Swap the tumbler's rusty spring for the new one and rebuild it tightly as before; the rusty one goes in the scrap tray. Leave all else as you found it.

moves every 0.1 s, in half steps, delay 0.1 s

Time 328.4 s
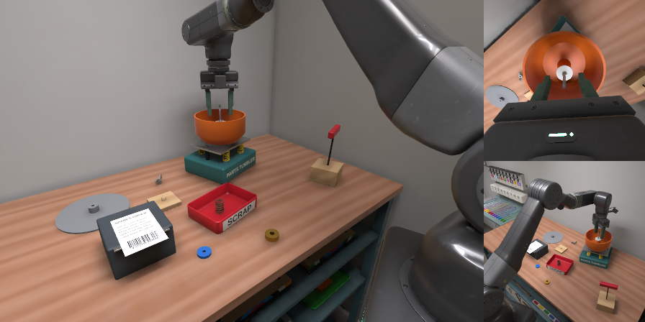C525 R482548452500600500598500519055e522463372

R512422468
R524448438
R533478413
R536504401
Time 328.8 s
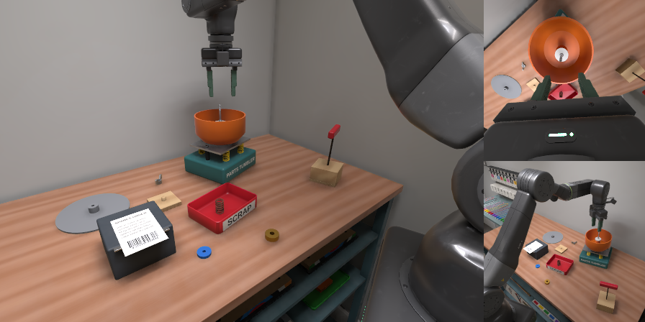C525 R486537443500600500598500518049e526454365

R537522399
R538532402
R538536404
R537540406
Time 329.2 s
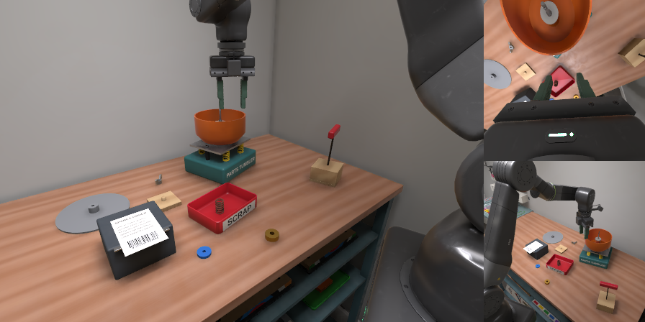C525 R494543421500600500598500519048e534441351

R537544406
R535548407
R535550410
R534554411
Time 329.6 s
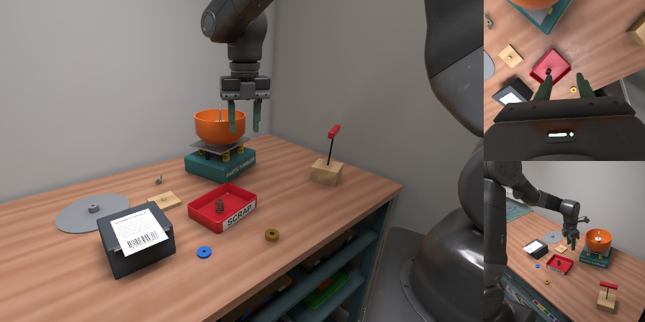C525 R502553400500600500598500519048e538435341

R534558416
R533562418
R532564419
R531568421
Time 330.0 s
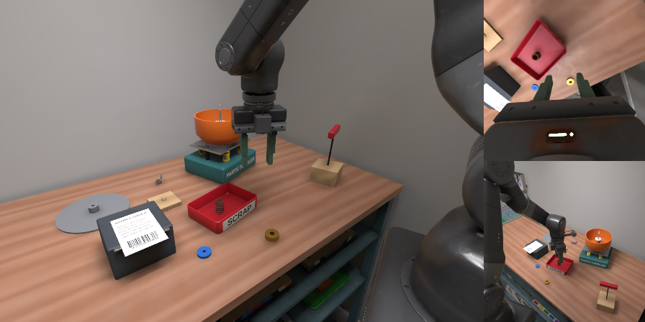C525 R510567382500600500598500518048e538433336

R528574426
R527578433
R521574447
R515562462
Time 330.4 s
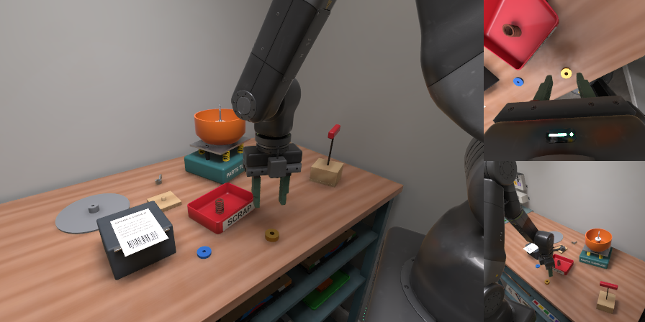C525 R516585365500600500598500519048e526439338

R509536480
hold
R501500498
hold
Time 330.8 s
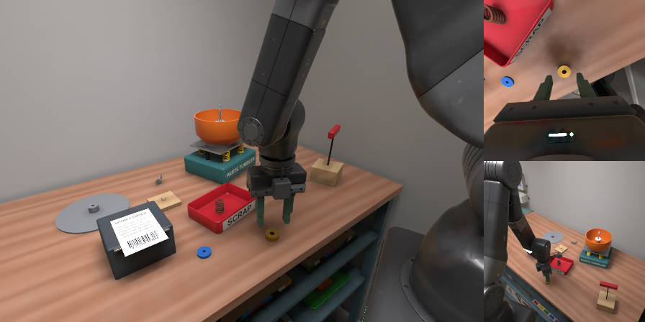C525 R517590363500600500598500518048e522442340

hold
hold
R502500501
hold
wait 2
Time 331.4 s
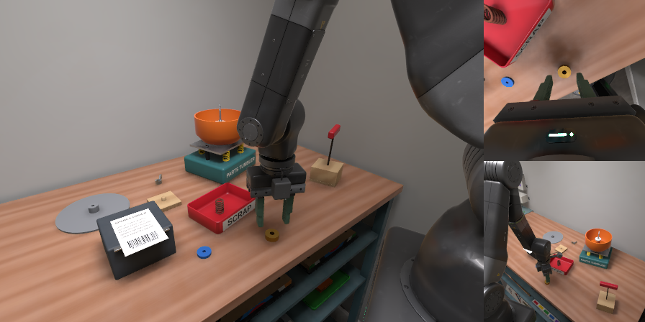C525 R517590363500600500598500519048e522442340

R503518499
R503540499
R500548500
R501542498
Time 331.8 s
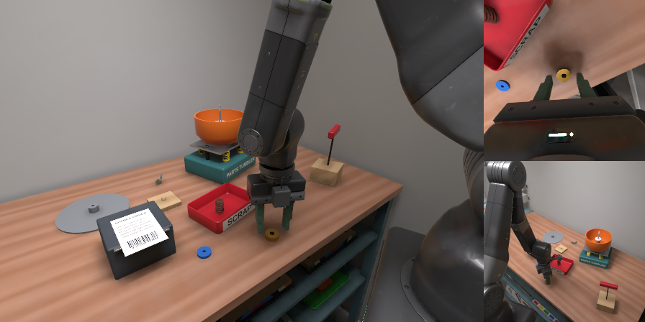C525 R517598363500600500598500518048e515448344

R501524498
hold
hold
R501498498502500501460
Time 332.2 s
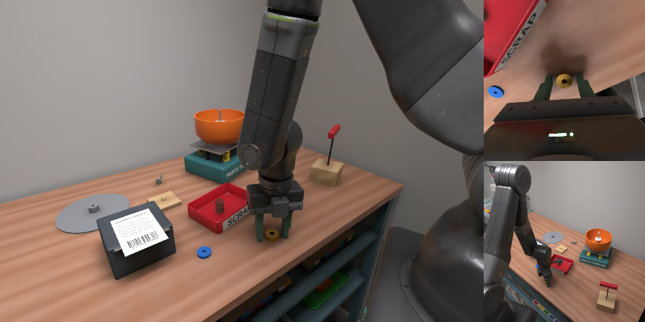C525 R517601363500600500598500518048e513451346

R501500498500500500460
R503500499500500500460
hold
R501498498500500500469
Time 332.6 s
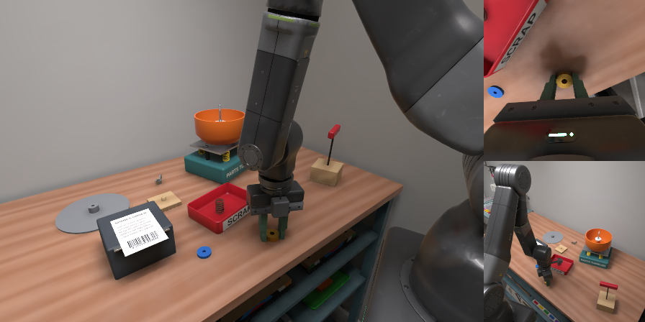C525 R517601363500600500598500518031e513451346

hold
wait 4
R502472501500490500500
R501444503500476500500
R498420508500452500500
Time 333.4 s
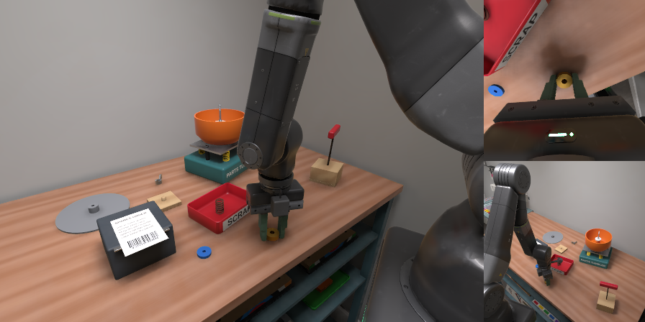C525 R517597363500600500597500524030e518446343

R493404521500428500500
R486400536500416500500
R481406549500414500500
R476414562500412500500
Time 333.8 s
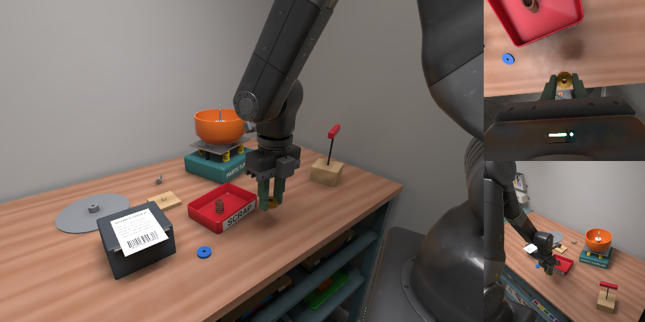C525 R514576369500600500570500571030e536433334

R474422570500412500500
R470430577501412498500
R468436581501412498500
R468442585500412500500
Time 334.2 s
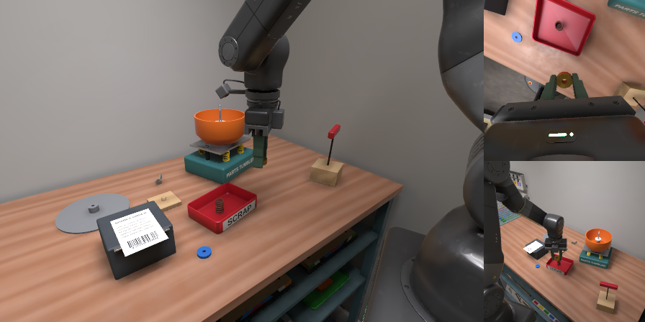C525 R508559386500600500510500600030e541432335

R467450590502412501500
R464456592502412501500
R463460594500412500500
R464466595500412500500
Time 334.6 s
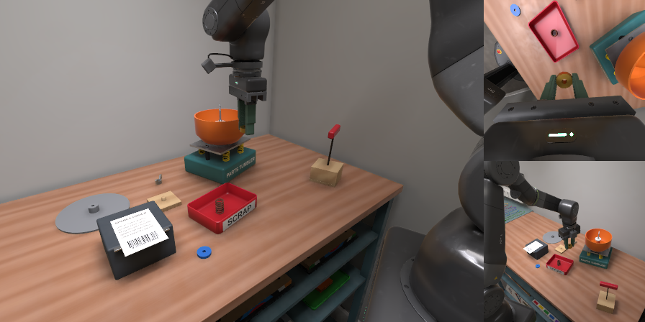C525 R501550403500600500453500588030e539434341

R463470597502412501500
R462474598502412501500
R462480598502412501500
R462484598502412501500
